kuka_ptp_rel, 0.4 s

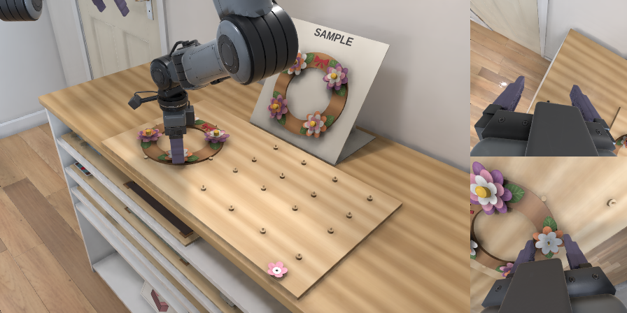R joints -16 36 -53 108 -20 -68 131, 134 -142 40, 0 0 -100, -79 -62 0, 60. L joints 5 2 29 99 -53 -75 25, 508 380 222, 45 0 -89, 0 -100 0, 94. Torso joints 787. Base. Camera -539 -684 612, 72 40 -57, 49 -87 0

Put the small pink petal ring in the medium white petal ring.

R: PTP_REL {A1 -3.76, A2 3.50, A3 3.75, A4 6.30, A5 -4.04, A6 -1.43, A7 2.85}
R: GRIP(43.7)
L: PTP_REL {A1 -0.07, A2 0.01, A3 -0.10, A4 0.00, A5 0.09, A6 0.06, A7 0.02}
